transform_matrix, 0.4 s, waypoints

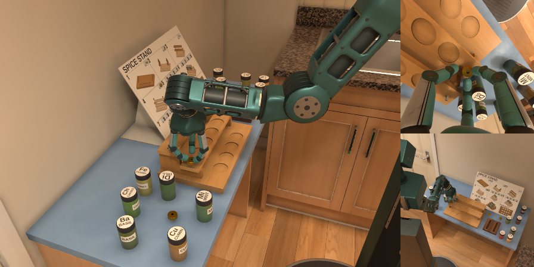R 502 -108 95, 0 0 -100, 12 99 0, 25, tips 0 -29 156, 17 10 155, -12 7 151. Base. Camera 446 626 680, 3 -82 -57, -100 -2 -3
matrix: -0.993 0.118 0.001 0.502 0.118 0.993 -0.001 -0.108 -0.001 0.000 -1.000 0.095; gripper: 0.025; thumb: 0.000 -0.029 0.156; index: 0.017 0.010 0.155; middle: -0.012 0.007 0.151
base: 0.000 0.000 0.000

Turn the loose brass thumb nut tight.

matrix: -0.704 -0.710 -0.009 0.499 -0.710 0.704 -0.002 -0.108 0.008 0.006 -1.000 0.096; gripper: 0.026; index: 0.016 0.010 0.154; middle: -0.013 0.008 0.151
